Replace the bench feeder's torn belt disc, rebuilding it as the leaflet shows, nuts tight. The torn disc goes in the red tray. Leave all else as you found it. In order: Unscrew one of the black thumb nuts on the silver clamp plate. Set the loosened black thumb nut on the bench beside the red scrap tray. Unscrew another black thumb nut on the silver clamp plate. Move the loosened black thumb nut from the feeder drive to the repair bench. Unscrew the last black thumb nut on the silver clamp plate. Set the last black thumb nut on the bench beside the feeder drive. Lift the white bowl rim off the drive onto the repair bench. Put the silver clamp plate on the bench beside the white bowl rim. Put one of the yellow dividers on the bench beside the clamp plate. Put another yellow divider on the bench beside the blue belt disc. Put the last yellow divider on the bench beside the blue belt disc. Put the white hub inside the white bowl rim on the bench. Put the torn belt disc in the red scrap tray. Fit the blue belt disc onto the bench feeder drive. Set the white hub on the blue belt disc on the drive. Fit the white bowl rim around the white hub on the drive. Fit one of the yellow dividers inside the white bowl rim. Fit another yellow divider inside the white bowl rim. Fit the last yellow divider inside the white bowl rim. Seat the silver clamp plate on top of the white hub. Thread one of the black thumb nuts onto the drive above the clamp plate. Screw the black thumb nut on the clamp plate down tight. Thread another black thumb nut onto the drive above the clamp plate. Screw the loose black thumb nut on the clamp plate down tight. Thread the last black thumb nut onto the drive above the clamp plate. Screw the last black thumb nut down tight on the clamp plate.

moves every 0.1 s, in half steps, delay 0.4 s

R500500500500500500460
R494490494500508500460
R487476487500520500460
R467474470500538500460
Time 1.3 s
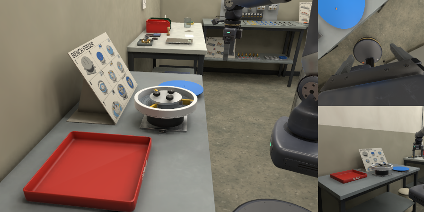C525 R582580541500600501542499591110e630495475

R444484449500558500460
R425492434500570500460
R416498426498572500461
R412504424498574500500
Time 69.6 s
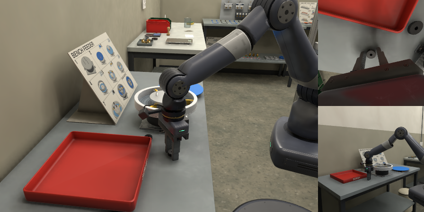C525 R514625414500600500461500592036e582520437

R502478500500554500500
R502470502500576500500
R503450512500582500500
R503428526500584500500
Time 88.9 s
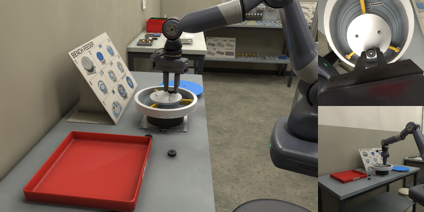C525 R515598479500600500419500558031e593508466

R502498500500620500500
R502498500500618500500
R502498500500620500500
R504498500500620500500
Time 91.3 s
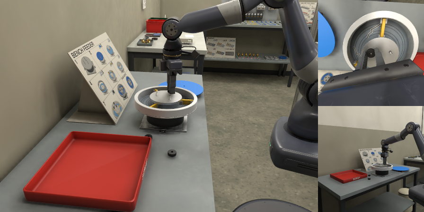C525 R515598479501600500522500402024e593508466

R502500500498380500500
R502500500498380500500
R502500500498380502500
R502500500500380502500
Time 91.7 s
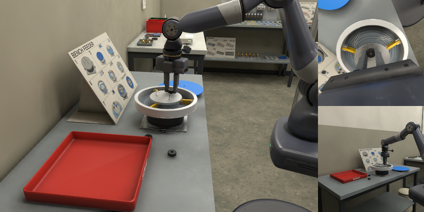C525 R515598479500600501594500465024e593508466

R502500500498380502500
R502500500498380500500
R502500500500380500500
R502500500498380500500
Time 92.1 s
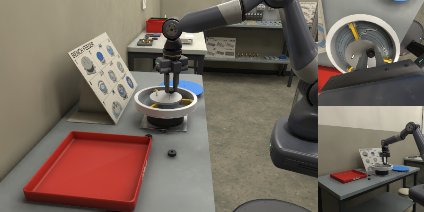C525 R515598479500600501586499551024e593508466

R502500500498380500500
R502500500498380502500
R502500500498380502500
R502500500500380500500
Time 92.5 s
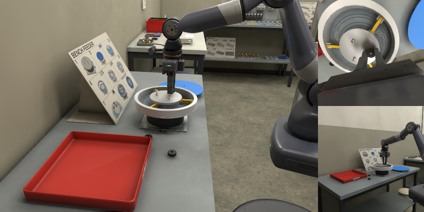C525 R515598479500600501513499599023e593508466

R502500500500380500500
R502500500500380500500
R502500500500382500500
R502500500500380500500
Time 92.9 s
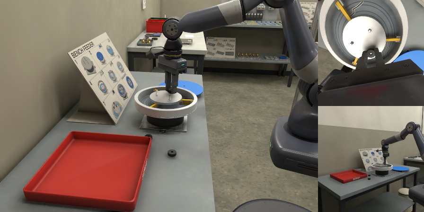C525 R515598479500600500431500572023e593508466

R502500500498380500500
R502500500498378500500
R502500500500380502500
R502500500500388502500
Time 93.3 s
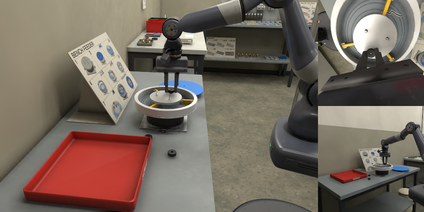C525 R515598479500600500400501492023e593508466

R502500500498430500500
R502500500498474500500
hold
hold
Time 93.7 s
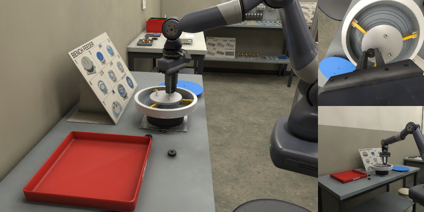C525 R515598479501600501436501423023e593508466

R502500500500550500515
R502500500500600500508
R502500500500620500500
R502498502500620502500
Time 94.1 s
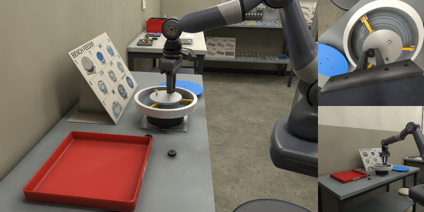C525 R515598479501600501463501407023e593508466

R502498502500620500500
R502498500500620500500
R502498500500620500500
R502498500500620500500
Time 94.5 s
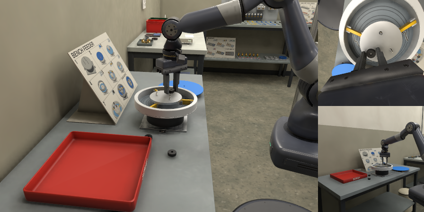C525 R515598479501600500412501452031e593508466

R502498502500622500500
R502500500500622500500
R502498500500620500500
R502498500500618498500
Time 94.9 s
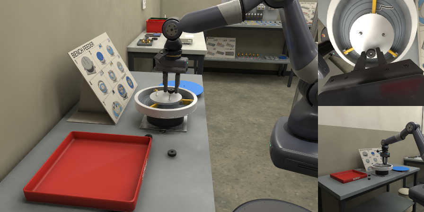C525 R515598479500600500408500539031e593508466

R502498502500620498500
R502500500500620500500
R502498500500620500500
R502498500500620500500
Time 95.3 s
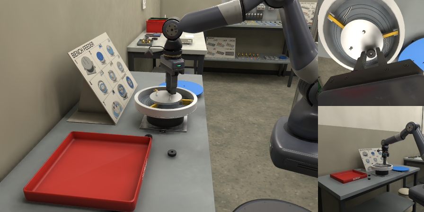C525 R515598479500600500473500596031e593508466

R502498502500620500500
R504498502500620500500
R504498500500620500500
R502500500502618500500
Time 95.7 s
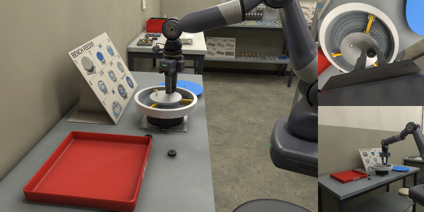C525 R515598479500600500559500581031e593508466

R502500500502620500500
R502498500500612500500
R502498500498570500500
R502498500500524500500
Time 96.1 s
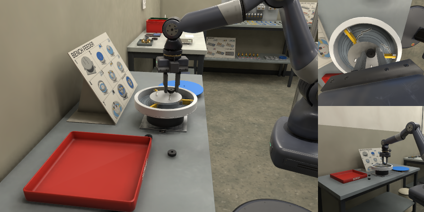C525 R515598479500600500600500505031e593508466

R502498502500504500500
hold
R502500500500492500469
R502500500500450500500
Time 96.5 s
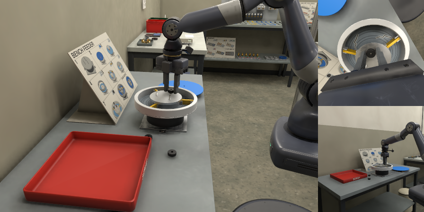C525 R515598479500600500583500444031e593508466

R502498500500404500500
R502498500500384500500
R502498500498380502500
R502498500498382500500
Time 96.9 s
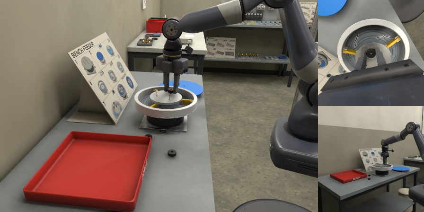C525 R515598479500600500586500449025e593508466

R502498500500380500500
R502498500500380500500
R502498500500382500500
R502498500498380500500
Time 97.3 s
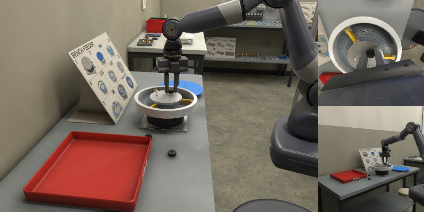C525 R515598479500600500595500532023e593508466

R502498500498380500500
R502498500498380500500
R502498500498380500500
R502498500498382500500
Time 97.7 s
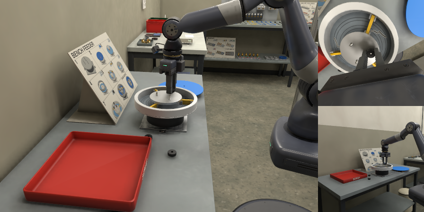C525 R515598479500600501535499594023e593508466

R502500500498380500500
R502500502500380502500
R502500502500380502500
R502500500500380500500
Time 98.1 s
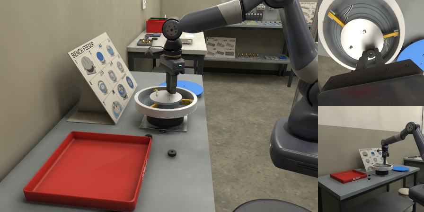C525 R515598479500600501459499591023e593508466

R502498500500378500500
R502500500500380500500
R502500500500380500500
R502500500498382500500
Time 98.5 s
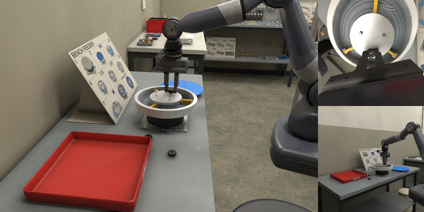C525 R515598479500600500401500514023e593508466

R502498500498388500500
R502494502500428500500
R502492500
R502492500
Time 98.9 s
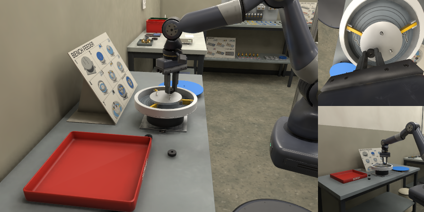C525 R515598479500600501428501431023e593508466

hold
hold
hold
R502494500500514502500
